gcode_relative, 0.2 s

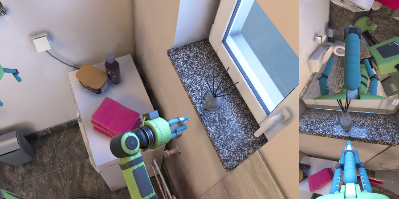R 539 -374 597, 74 -48 -47, -28 -85 44, 24. L 404 213 593, 0 0 -100, 0 -100 0, 102. Camera 183 -410 1430, 42 17 -89, 41 -91 1

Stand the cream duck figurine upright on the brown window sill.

T1 G91 G1 X-17.4 Y-24.8 Z35.7 A0.1 B0.1 C-6.0 S14.4
